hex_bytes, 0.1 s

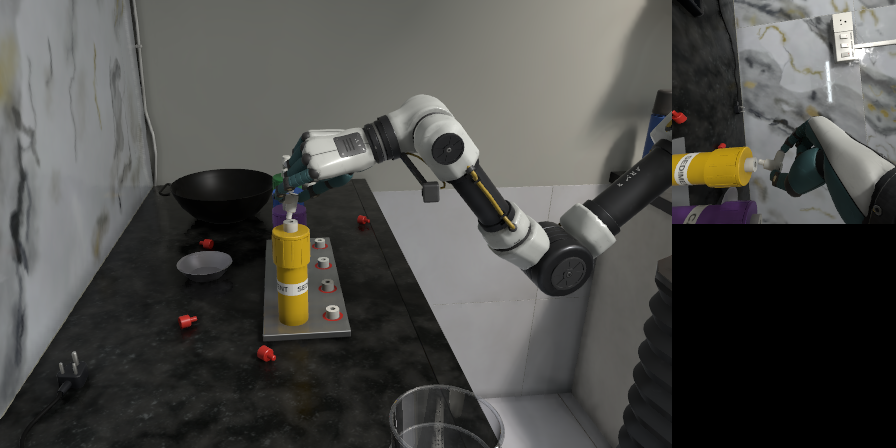R -66 271 791, -67 64 37, -66 -30 -69, 18, tips 15 24 124, 15 69 125, 7 45 63, -10 43 56, -22 41 51. Base. Camera 503, 0 37 93, 100 0 0

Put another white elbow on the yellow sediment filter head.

8137F8811800800800F81800800800800800800800800800800800800800800800800800800
